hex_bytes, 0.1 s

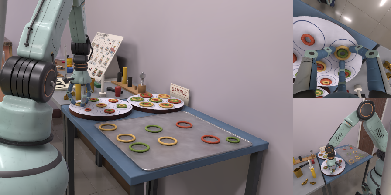R -277 384 1275, -1 100 0, -45 0 89, 43, tips 0 -29 146, 26 14 146, -26 15 146. Base. Camera 419, 1 26 96, 100 -5 0

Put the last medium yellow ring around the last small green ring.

800800800800800800CC6800800800800800800800800800800800800
